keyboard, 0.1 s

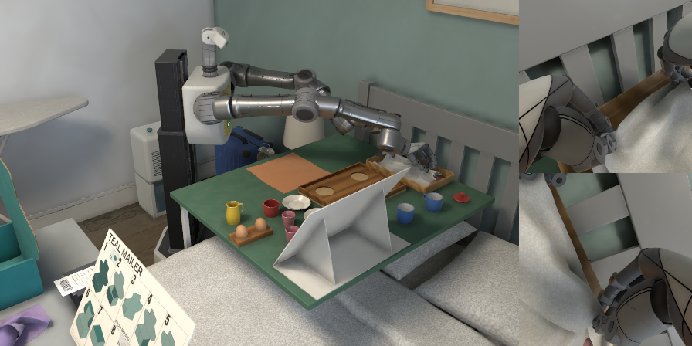R 651 927 1776, 56 80 -21, 65 -27 71, 0, tips 18 45 132, 25 60 135, 7 59 134, -11 56 132. L 546 929 1910, 24 92 -32, -94 13 -31, 0, tips 19 -52 131, 22 -65 136, 6 -58 134, -11 -56 132. Base. Camera 978, -1 47 88, 100 1 0

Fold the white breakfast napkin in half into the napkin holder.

R> f2
